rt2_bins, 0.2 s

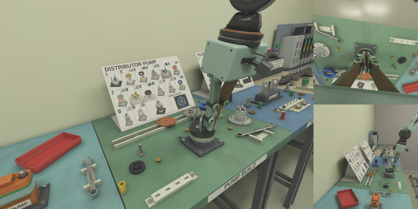R 611 -384 99, 19 -17 -97, 78 62 4, 3. Base. Camera 695 54 344, 17 -91 -37, -99 -15 -9

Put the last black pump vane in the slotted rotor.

0 127 127 128 128 128 128 255 128 128 128
